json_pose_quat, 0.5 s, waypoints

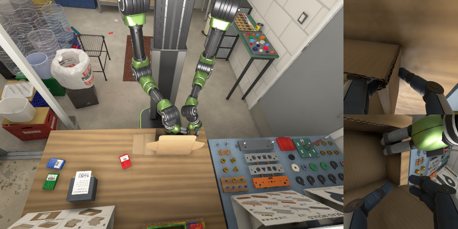R 504 45 938, 18 69 -70, -8 72 69, 30, tips 0 -24 145, 12 23 146, -12 23 147. L 458 115 832, 30 -14 -94, 11 99 -11, 3, tips 0 2 142, 12 -18 144, -12 -18 145. Base. Camera 927 -197 1853, -54 17 -82, 13 98 12
{"right": {"position": [0.504, 0.045, 0.938], "rotation": [0.100, -0.001, 0.922, 0.374], "gripper": 0.030, "thumb": [0.000, -0.024, 0.145], "index": [0.012, 0.023, 0.146], "middle": [-0.012, 0.023, 0.147]}, "left": {"position": [0.458, 0.115, 0.832], "rotation": [0.157, 0.046, 0.984, -0.064], "gripper": 0.003, "thumb": [0.000, 0.002, 0.142], "index": [0.012, -0.018, 0.144], "middle": [-0.012, -0.018, 0.145]}, "base": [0.000, 0.000, 0.000]}

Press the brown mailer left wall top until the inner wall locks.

{"right": {"position": [0.522, 0.127, 0.915], "rotation": [0.055, 0.009, 0.875, 0.481]}, "left": {"rotation": [0.158, 0.046, 0.984, -0.066], "gripper": 0.000, "thumb": [0.000, -0.016, 0.133], "index": [0.012, -0.002, 0.137], "middle": [-0.012, 0.006, 0.132]}}
